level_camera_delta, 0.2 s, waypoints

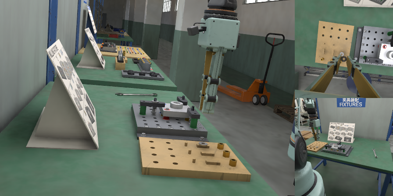R 196 216 978, -1 100 -2, -7 2 100, 25. Camera 351, 2 22 98, 99 -10 0

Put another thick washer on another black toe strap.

R496496550502499499496
